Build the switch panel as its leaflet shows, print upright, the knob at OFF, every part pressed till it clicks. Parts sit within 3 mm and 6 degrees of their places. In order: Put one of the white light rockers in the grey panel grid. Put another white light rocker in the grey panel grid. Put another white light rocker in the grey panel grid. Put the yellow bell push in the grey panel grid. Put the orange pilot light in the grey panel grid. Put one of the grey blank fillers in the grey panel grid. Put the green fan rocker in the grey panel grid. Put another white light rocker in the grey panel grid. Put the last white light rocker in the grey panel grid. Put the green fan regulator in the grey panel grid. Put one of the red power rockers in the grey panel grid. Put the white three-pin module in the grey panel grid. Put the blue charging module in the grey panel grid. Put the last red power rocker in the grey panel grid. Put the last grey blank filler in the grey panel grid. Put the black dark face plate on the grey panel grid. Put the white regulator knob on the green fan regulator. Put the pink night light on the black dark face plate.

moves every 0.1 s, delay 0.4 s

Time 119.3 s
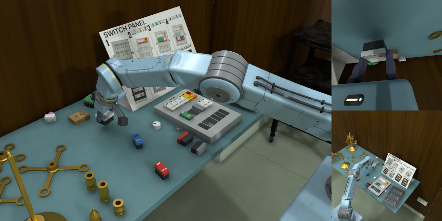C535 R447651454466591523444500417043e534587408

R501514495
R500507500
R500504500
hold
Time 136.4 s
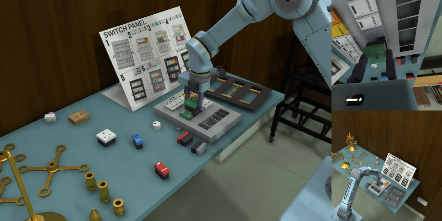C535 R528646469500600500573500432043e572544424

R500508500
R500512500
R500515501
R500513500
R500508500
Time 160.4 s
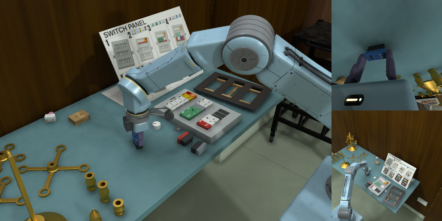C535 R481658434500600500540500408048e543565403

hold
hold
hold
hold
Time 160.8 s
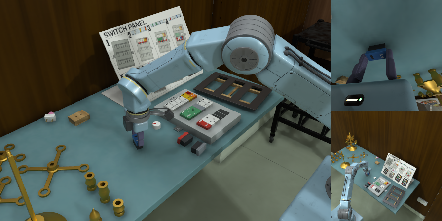C535 R481658434500600500540500408044e543565403

R500493500
R503484501500499500500
R517477507500496500500
R533475514500493500500e524470503
R546477520500492500500
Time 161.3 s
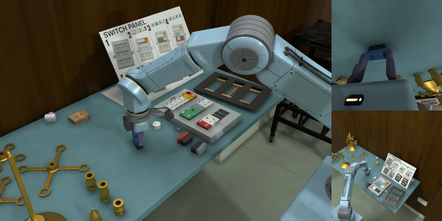C535 R481657434500600500540500408043e543565403

R553481523500491500500
R557485525500491500500
R557488525500491500500
R558491525500491499500
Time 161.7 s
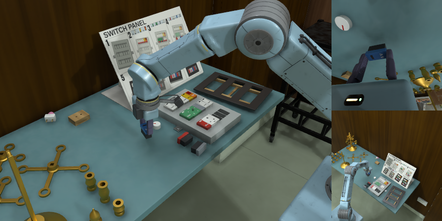C535 R490648438500600500547500412043e550557404

R559492525500491499500
R558495525500491500500e532482511
R556498524500491500500e528486511
R548505521500492500500
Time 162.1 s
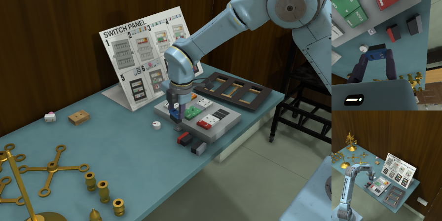C535 R515642449500600500558500419043e565543409

R538510517500493500500
R520513509500495499500
R507512503
R500508500
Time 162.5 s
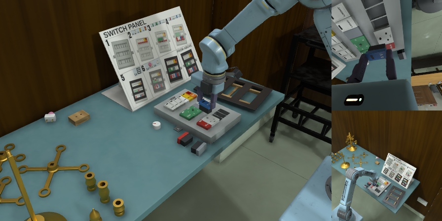C535 R540640459500600500569500427043e579535415

hold
hold
hold
hold
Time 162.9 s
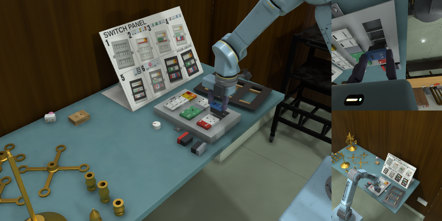C535 R547645463501600500573500432043e583535420

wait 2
R500501501
R500503501500500501500
R500509501
R501513500
R500515500
R500513500
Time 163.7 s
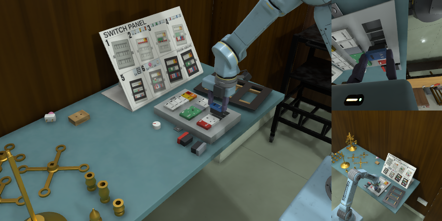C535 R547646463500600500573500431043e582535420

R500508500
hold
R500502500
hold
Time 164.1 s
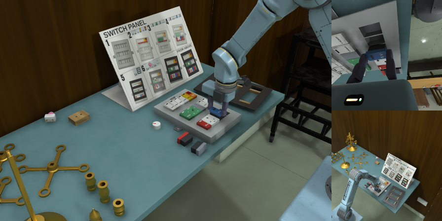C535 R547652463500600500573500431043e580537422

R500503500
R500508500
R500513500
R500516500
R500516500
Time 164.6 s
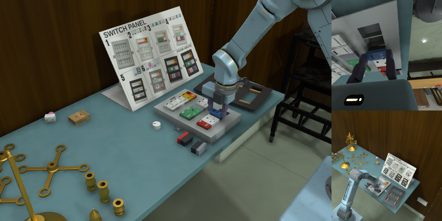C535 R547652463499600501573501431043e580538423

R500516500
hold
hold
R500505500
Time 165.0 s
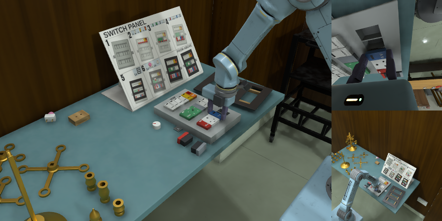C535 R547655463498600501573502432043e579539424

R500500500
R500499500
R500498500499500499510
R500498500499500499509
hold
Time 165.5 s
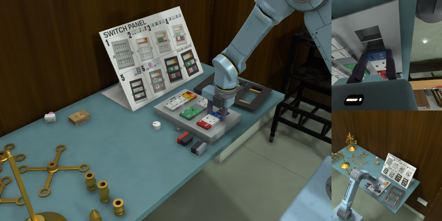C535 R547656463499600501573502431043e578539425

hold
hold
hold
R500492500
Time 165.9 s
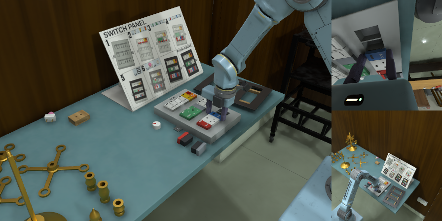C535 R547655463500600501573501431054e578539424

R500485499501502500500
R495481496503509497500
R488483491505518493500
R480488486507524490500e472505463
R476493484507528488500e464513463
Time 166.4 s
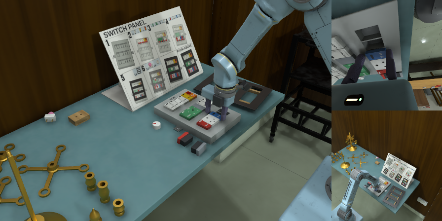C535 R547654463500600500573500431053e579539424

R472496483506530487500
R470497483505532486500
R468499483503532484500
R467501483501532484500
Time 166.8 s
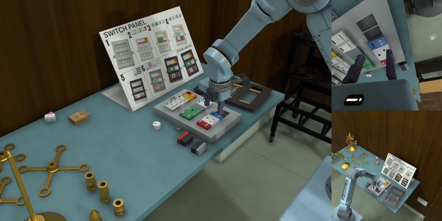C535 R543647459509599506554500416053e574538412

R468503485499532485500
R469503486498532485500
R469505487495532485500
R471507489493531487500
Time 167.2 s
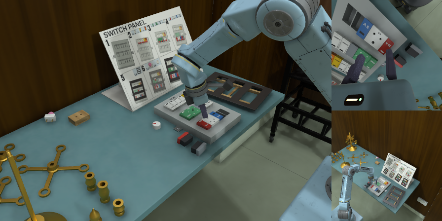C535 R530645452532595503510500401053e557548402

R476508492493528489500
R481509494493524491500
R489508497494517494500e493524517
R495507500496510497500
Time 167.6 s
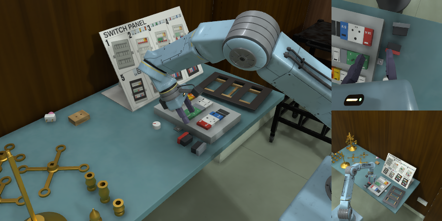C535 R516646445549585481463500407053e544566405

R498504500498505499500
hold
hold
hold
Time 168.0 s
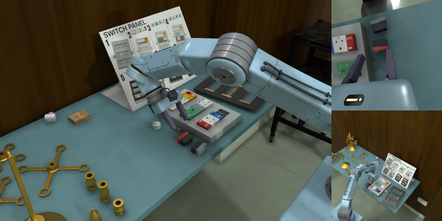C535 R507650443549575456433500426053e538580414

hold
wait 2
R500503500
R501507500
R502513499
